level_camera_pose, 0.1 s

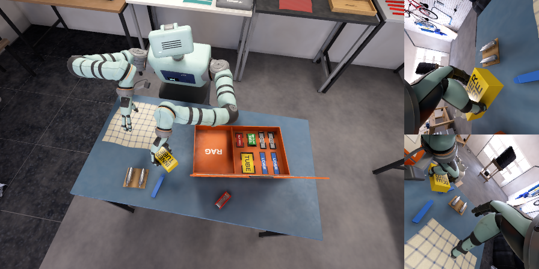R -284 689 458, 0 100 0, -17 0 -99, 81, tips 13 -10 103, 18 89 104, 3 90 105. L -147 758 313, 31 91 -27, 71 -3 70, 50, tips 12 -8 105, 17 -70 105, 3 -70 105. Base. Camera 879, 2 87 49, 100 -2 0
R429672365500600500483500401081t500500500i500500500m500500500 L463690328531591473571497570050t500500500i500500500m500500500 B500500500

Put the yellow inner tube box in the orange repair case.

L474690332528592471580495560035t501480498i500513498m500507499
